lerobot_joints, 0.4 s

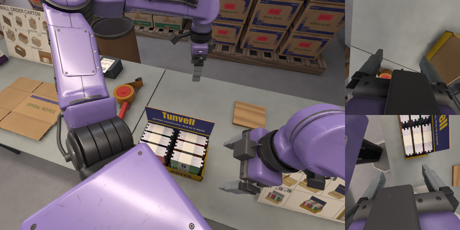R joints 108 22 93 121 -39 -84 -4, 276 70 294, -17 31 -94, 82 57 4, 94. L joints 159 52 13 101 -31 -88 3, 479 399 267, 0 0 -100, -64 -77 0, 94. Torso joints 756. Base. Head 52 55. Camera 94 56 681, 36 45 -82, 78 -62 0
{"right_j1.pos": 108.1, "right_j2.pos": 22.2, "right_j3.pos": 93.1, "right_j4.pos": 120.5, "right_j5.pos": -39.1, "right_j6.pos": -83.6, "right_j7.pos": -4.0, "right_grip.pos": 100, "left_j1.pos": 159.5, "left_j2.pos": 52.5, "left_j3.pos": 13.2, "left_j4.pos": 100.7, "left_j5.pos": -30.8, "left_j6.pos": -88.3, "left_j7.pos": 3.2, "left_grip.pos": 100, "t1.pos": 755.9, "forward.pos": 0.0, "left.pos": 0.0, "turn_left.pos": 0.0, "pan.pos": 51.7, "tilt.pos": 55.1}

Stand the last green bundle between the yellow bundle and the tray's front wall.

{"right_j1.pos": 108.3, "right_j2.pos": 23.3, "right_j3.pos": 93.3, "right_j4.pos": 120.4, "right_j5.pos": -37.9, "right_j6.pos": -84.8, "right_j7.pos": -4.6, "right_grip.pos": 100, "left_j1.pos": 159.3, "left_j2.pos": 52.3, "left_j3.pos": 13.3, "left_j4.pos": 100.4, "left_j5.pos": -30.6, "left_j6.pos": -88.4, "left_j7.pos": 3.2, "left_grip.pos": 100, "t1.pos": 756.0, "forward.pos": 0.0, "left.pos": 0.0, "turn_left.pos": 0.0, "pan.pos": 51.6, "tilt.pos": 55.0}
